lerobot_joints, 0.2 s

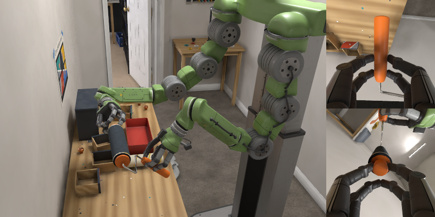R joints 1 29 14 53 124 -106 -98, 630 39 345, 7 100 1, -74 5 67, 23, tips 19 -19 146, 18 19 146, -18 5 141, -18 -5 141. L joints -5 -12 23 120 142 114 53, 520 160 240, 61 -5 -79, 8 100 0, 21, tips 19 18 145, 18 -19 146, -18 -19 146, -18 18 146. Torso joints 780. Base. Camera 763 1011 938, -28 -83 -48, -95 31 1
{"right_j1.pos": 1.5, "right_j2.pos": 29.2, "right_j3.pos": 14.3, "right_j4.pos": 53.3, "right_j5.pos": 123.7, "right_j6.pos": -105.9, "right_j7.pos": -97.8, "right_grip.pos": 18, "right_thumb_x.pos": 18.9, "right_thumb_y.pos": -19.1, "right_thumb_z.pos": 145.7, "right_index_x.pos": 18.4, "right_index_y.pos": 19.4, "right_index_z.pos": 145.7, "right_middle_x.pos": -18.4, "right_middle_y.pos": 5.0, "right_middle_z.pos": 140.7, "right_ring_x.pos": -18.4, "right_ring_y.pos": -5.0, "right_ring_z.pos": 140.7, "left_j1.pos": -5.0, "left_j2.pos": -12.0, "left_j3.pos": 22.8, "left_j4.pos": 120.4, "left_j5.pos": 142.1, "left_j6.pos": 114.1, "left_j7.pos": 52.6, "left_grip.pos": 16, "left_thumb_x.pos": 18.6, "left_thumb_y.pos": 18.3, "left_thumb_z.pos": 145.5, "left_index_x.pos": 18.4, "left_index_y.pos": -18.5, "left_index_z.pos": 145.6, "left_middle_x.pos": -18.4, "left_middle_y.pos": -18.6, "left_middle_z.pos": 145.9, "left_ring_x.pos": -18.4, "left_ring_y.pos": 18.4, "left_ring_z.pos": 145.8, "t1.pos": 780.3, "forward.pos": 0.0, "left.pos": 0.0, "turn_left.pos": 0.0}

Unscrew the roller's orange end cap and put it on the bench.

{"right_j1.pos": 1.5, "right_j2.pos": 28.3, "right_j3.pos": 12.6, "right_j4.pos": 57.7, "right_j5.pos": 124.1, "right_j6.pos": -106.2, "right_j7.pos": -124.5, "right_grip.pos": 6, "right_thumb_x.pos": 18.7, "right_thumb_y.pos": 7.3, "right_thumb_z.pos": 133.0, "right_index_x.pos": 18.4, "right_index_y.pos": -17.5, "right_index_z.pos": 125.9, "right_middle_x.pos": -18.4, "right_middle_y.pos": -16.6, "right_middle_z.pos": 127.8, "right_ring_x.pos": -18.4, "right_ring_y.pos": 16.6, "right_ring_z.pos": 127.8, "left_j1.pos": -4.9, "left_j2.pos": -12.3, "left_j3.pos": 22.6, "left_j4.pos": 120.8, "left_j5.pos": 142.6, "left_j6.pos": 113.4, "left_j7.pos": 52.9, "left_grip.pos": 5, "left_thumb_x.pos": 18.4, "left_thumb_y.pos": -4.9, "left_thumb_z.pos": 134.7, "left_index_x.pos": 18.4, "left_index_y.pos": 16.4, "left_index_z.pos": 126.7, "left_middle_x.pos": -17.4, "left_middle_y.pos": 18.3, "left_middle_z.pos": 124.0, "left_ring_x.pos": -17.4, "left_ring_y.pos": -16.6, "left_ring_z.pos": 125.8, "t1.pos": 780.4, "forward.pos": -0.2, "left.pos": 0.0, "turn_left.pos": 0.0}
